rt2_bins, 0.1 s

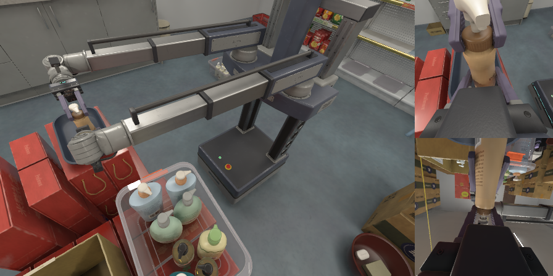R 874 -62 1034, 2 99 -17, -100 2 0, 31. L 874 -68 938, -4 -82 -57, -100 5 0, 49. Camera 833 512 1473, -42 -49 -77, -81 59 7

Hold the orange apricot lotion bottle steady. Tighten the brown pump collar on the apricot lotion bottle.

0 128 128 128 128 128 128 254 128 128 128 128 128 128 130
